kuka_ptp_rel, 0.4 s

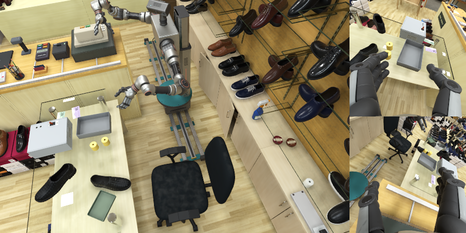R joints 92 25 -46 96 114 -82 45, 556 5 567, -6 81 -59, 83 37 41, 126, tips 0 -75 145, 23 74 147, 0 74 147, -23 74 147. L joints -19 76 52 89 -95 64 -89, 546 672 434, 85 4 -52, 15 -97 17, 86, tips 0 53 145, 23 -51 147, 0 -51 147, -23 -51 147. Torso joints 552. Base. Camera 363 1765 1631, -11 -57 -81, -97 26 -5

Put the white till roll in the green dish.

L: PTP_REL {A1 -1.62, A2 8.61, A3 -13.64, A4 -13.33, A5 1.82, A6 -14.51, A7 2.75}
L: GRIP(86.5)
